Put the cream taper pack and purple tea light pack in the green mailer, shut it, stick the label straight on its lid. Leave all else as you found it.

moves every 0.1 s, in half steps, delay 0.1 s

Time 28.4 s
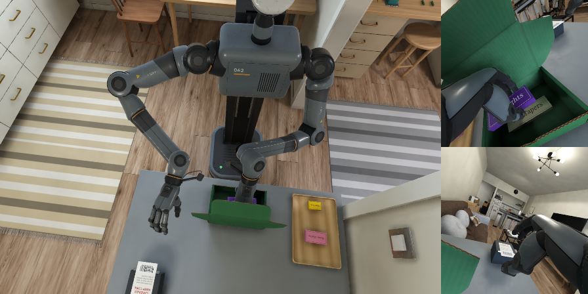C565 R458716278498577436456442431068t517504623i527589625m506589625r484590621e414671393 L520740299489599496513505599038t517482624i526427624m506428624r485430621e603721370

hold
L502510499
L506530498
L508550498
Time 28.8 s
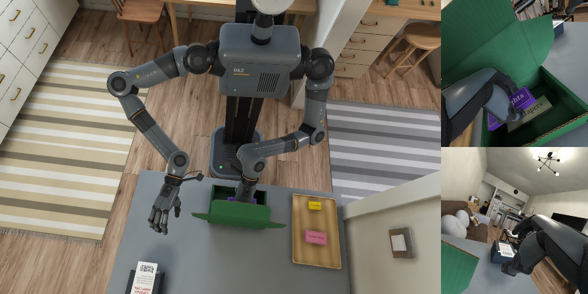C565 R457716278498577436456442431068t517504623i527589625m506589625r484590621e414671393 L521743299489599496513505599038t516482624i526427625m506428624r485430621e603721371

L504560499
L500558500
L498546501
L500532500
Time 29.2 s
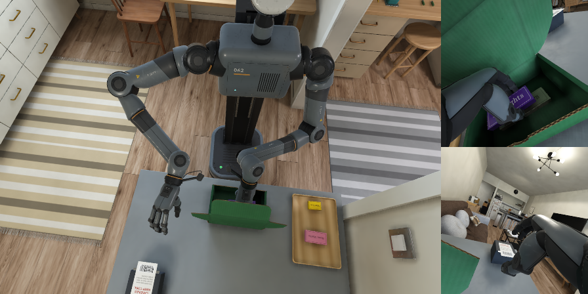C565 R457716278498577436456442431068t517504623i527589625m506589625r484590621e414671393 L521755299489599496513505599038t516482624i526427625m506428624r485430621e604723374

L500524500
L500516500
hold
hold
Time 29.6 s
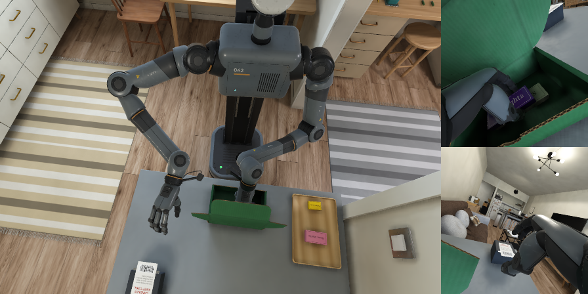C565 R457716278498577436456442431068t517504623i527589625m506589625r484590621e414671393 L521759299489599496513505599038t516482624i526427625m506428624r485430621e604724375

Rt500502500i500499500m500499500 Lt500490498r500503499
Ri500498500m500498500r500498500 Lt500495500i500502500m500501500r500501500
Lt500501500i500499500m500499500r500499500
Rm500499500
Lt500501500i500498500m500498500r500498500
Lt500502500i500498500m500497500r500498500
